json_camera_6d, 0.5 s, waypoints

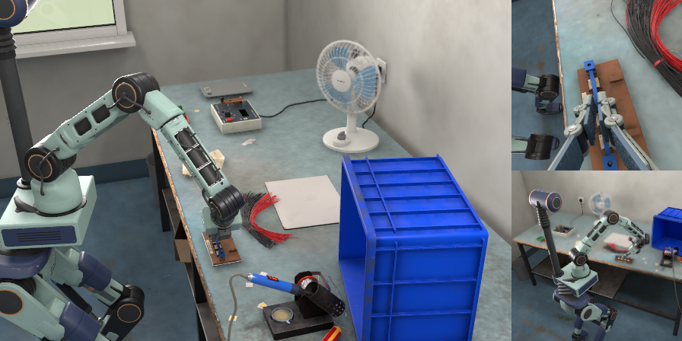R -111 183 1850, -14 38 91, 97 -14 21, 5. Base. Camera 1831, -3 -88 -47
{"arm": {"position": [-0.111, 0.183, 1.850], "rotation": [-0.211, -0.914, 0.347, 0.967, -0.144, 0.210], "gripper": 0.005}, "base": [0.000, 0.000, 0.000]}

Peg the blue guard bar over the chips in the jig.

{"arm": {"position": [-0.111, 0.191, 1.854], "rotation": [-0.216, -0.910, 0.354, 0.966, -0.146, 0.215], "gripper": 0.000}, "base": [0.000, 0.000, 0.000]}
